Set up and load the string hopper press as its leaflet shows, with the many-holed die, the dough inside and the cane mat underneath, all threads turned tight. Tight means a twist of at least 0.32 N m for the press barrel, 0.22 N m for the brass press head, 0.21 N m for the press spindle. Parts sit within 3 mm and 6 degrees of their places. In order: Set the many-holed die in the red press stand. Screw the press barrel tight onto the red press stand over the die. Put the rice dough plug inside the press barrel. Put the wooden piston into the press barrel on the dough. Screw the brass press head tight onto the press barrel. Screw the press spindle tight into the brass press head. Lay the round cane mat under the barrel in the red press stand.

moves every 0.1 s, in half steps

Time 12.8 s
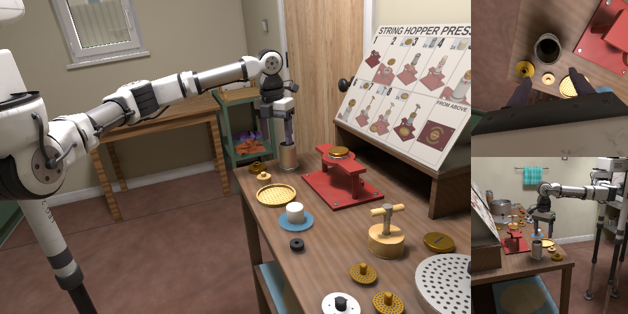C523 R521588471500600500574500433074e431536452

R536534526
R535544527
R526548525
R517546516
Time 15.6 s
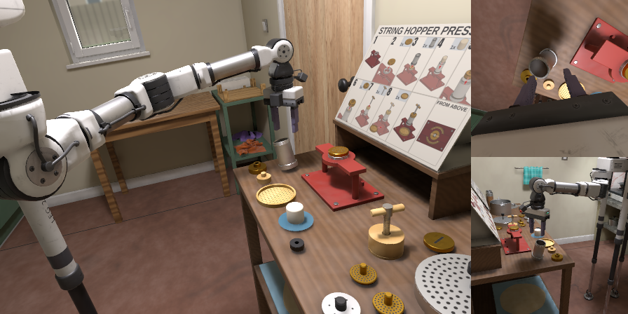C523 R529579476500600500575500434050e443531447

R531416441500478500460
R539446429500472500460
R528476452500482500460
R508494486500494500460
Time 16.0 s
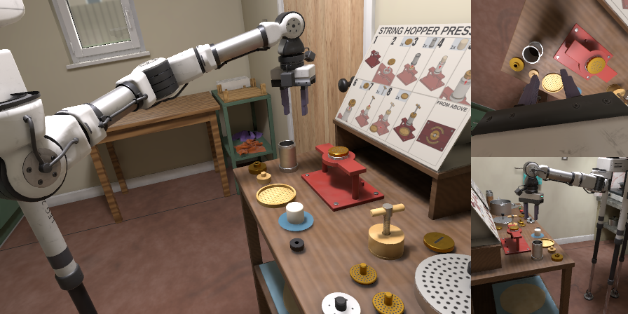C523 R535567465500600500584500446037e448524444

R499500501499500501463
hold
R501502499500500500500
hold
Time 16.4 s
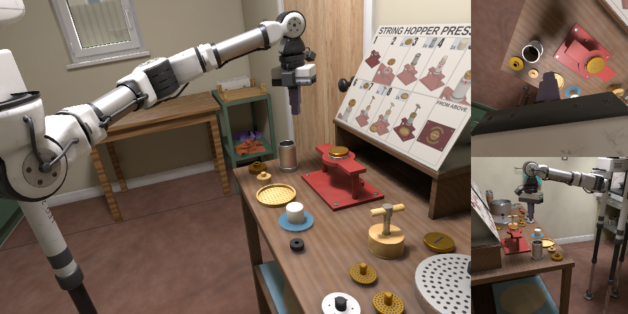C523 R535567465500600500585500447000e448524444

hold
hold
R489516503500500500540
R478532506500500500540
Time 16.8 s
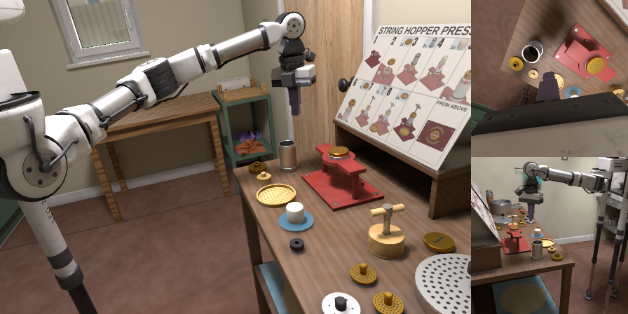C523 R534568465500600500585500447000e447525445

R465550511500500500540
R458560513500498500540
R455564513500498500540
R456558511500500500540
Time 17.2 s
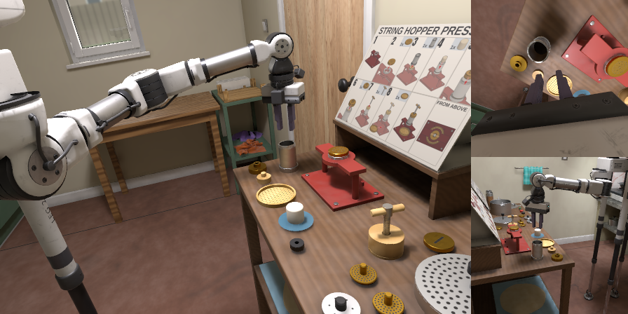C523 R526579467500600500585500447033e437531450

R465546508500500500540
R475534506
R487518505
hold
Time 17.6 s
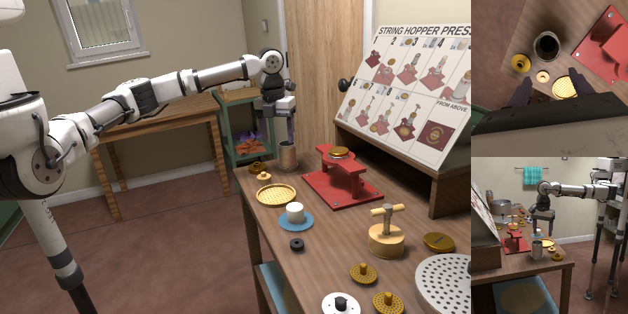C523 R521587469500600500585500447073e431535452

R500502500
hold
R500500500
hold
R504504507
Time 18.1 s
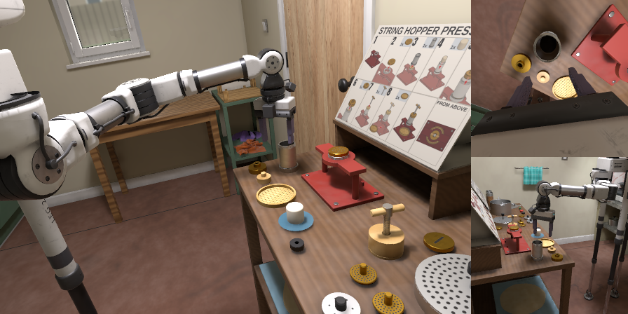C523 R521587469500600500585500447073e431535452

R518514519
R528528529
R531540532
R524546530
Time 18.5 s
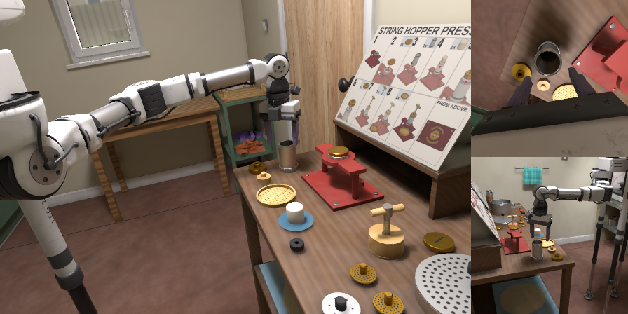C523 R525592474500600500585500447073e438537450

R516546524500500500500
R510542515
R506536508
R502524504
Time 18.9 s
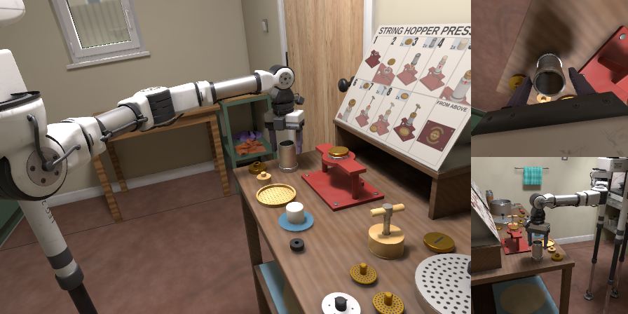C523 R528601477500600500585500447073e442542448

hold
hold
hold
R500500500500500500460
R500500500500500500460
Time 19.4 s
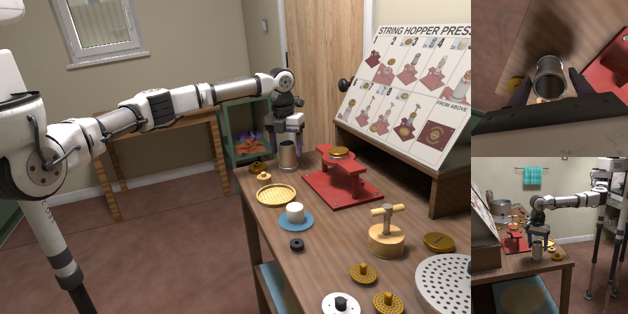C523 R528602478500600500585500447073e442542448

R500500500500500500460
R500500500500500500460
R500500500500500500460
R500500500500500500490
R500500500500500500490
R500500500500500500490
hold
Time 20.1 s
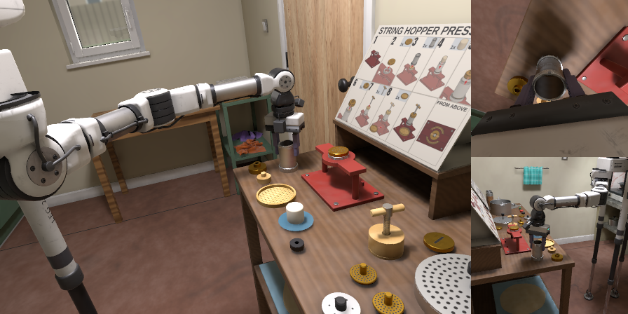C523 R528602478500600500585500447052e442542448

hold
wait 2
R500474500
R500444500
R501414499
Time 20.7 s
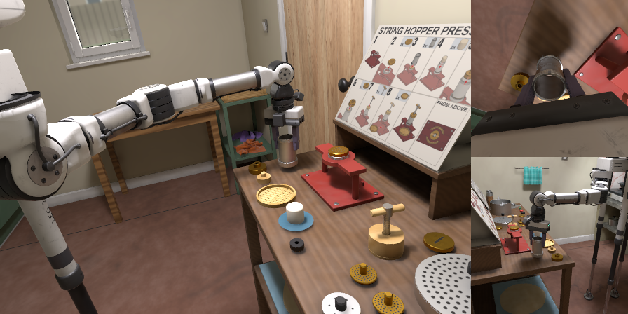C523 R528595478500600500585500447052e442540449

R504398493500498500500
R513396474500492500500
R525406453500486500500
R540430428500480500500
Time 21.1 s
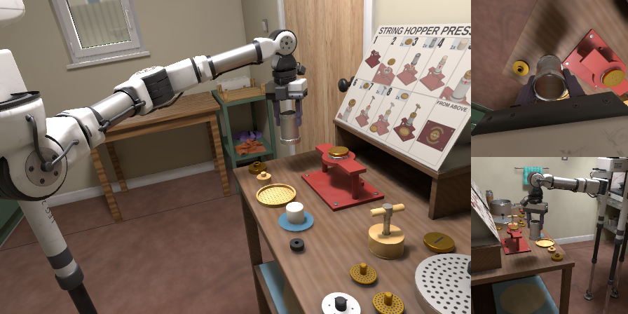C523 R532575471500600500588500453052e444529447

R550452412499474501500
R555466403497472500500
R556470402499472499500
R555470403500472500500
